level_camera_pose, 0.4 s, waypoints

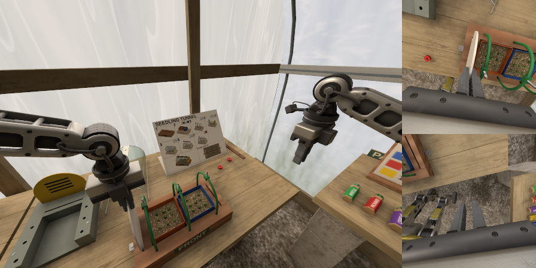R 305 268 325, 0 100 0, 87 0 50, 14. L -201 353 229, 0 100 0, 87 0 50, 3. Base. Head -10 29. Camera 558, 0 49 87, 100 0 0
R576567331500600500587500550014 L450588307500600500587500550003 B500500500 E500500

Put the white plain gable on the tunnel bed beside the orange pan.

L450595307500600500587500550000
